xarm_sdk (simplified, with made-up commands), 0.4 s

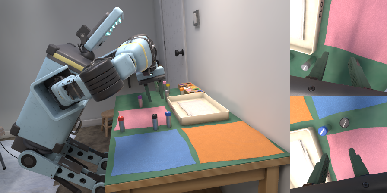R 454 -251 922, 13 0 -99, -99 -1 -13, 42. L 456 -44 922, 13 0 -99, -99 0 -13, 42. Base. Camera 359 -1109 1178, 6 96 -27, 99 -9 -11
right.set_servo_cartesian([453.6, -250.5, 922.4, -172.5, 0.1, -89.7])
right.set_gripper_position(324)
left.set_servo_cartesian([456.3, -44.2, 921.7, -172.7, -0.1, -90.0])
left.set_gripper_position(327)
base.move(0.0, 0.0, 0.0)

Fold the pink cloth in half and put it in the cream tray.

right.set_servo_cartesian([394.5, -248.6, 893.1, -179.2, 0.0, -91.9])
left.set_servo_cartesian([407.0, -42.0, 891.1, -179.5, -0.2, -92.6])
base.move(0.0, 0.1, 0.0)
